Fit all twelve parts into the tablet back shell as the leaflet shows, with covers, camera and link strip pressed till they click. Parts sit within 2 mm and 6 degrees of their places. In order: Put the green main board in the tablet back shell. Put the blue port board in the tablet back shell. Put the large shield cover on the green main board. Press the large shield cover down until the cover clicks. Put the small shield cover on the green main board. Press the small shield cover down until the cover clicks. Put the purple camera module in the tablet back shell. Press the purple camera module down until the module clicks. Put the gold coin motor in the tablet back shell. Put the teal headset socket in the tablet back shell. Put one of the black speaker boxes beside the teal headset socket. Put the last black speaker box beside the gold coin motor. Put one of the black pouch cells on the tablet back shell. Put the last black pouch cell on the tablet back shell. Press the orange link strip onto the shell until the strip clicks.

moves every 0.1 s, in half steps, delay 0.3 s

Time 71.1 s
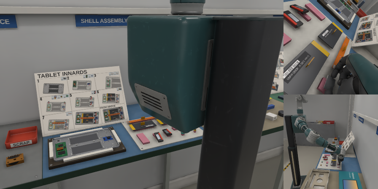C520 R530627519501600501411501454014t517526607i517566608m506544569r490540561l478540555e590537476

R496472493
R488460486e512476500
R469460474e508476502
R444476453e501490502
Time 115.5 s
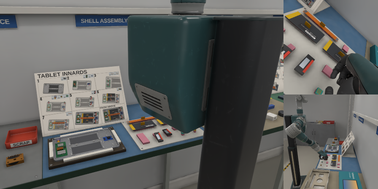C520 R550619476501600496455504589008t518530606i518564608m507544574r490540566l478539560e622517453

R526514501499508498500
R507514501
hold
R499502498
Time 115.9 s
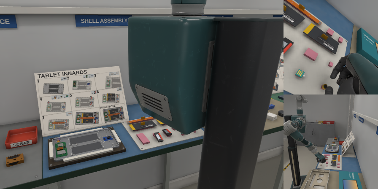C520 R563621478501600495468505595008t518530606i518564608m507544574r490540566l478539560e627512446

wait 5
R497498499
hold
hold
hold
R499504498
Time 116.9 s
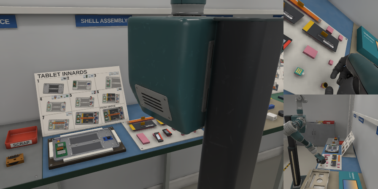C520 R563622478501600496469505595008t518530606i518564608m507544574r490540566l478539560e626513447

R498510497
R498514497
R499516498
R499514498
R499510498
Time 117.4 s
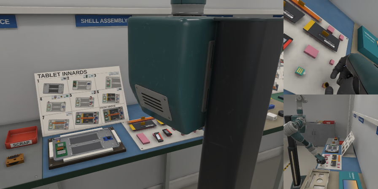C520 R563624478501600496469505595008t518530606i518564608m507544574r490540566l478539560e626513447

hold
hold
R498500497
hold
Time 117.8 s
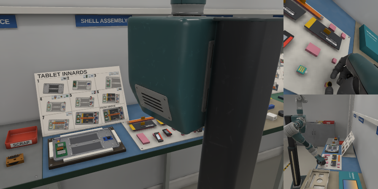C520 R563627478501600496469504595008t518530606i518564608m507544574r490540566l478539560e625515449

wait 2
Rt500504500i501495500
hold
Ri500495500
R500498500t500502500i500495500
Rt500502500i500495500
Rt500502500i501495500
